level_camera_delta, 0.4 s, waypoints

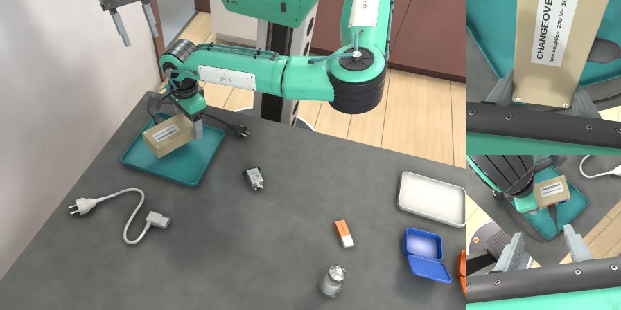R -215 469 747, 26 88 -40, -84 1 -54, 58. L -116 684 667, 0 100 1, -62 -1 78, 72. Camera 745, 0 77 64, 100 0 0

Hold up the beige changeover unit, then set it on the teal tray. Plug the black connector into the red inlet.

R487474522501500501500 L497542503500500500490
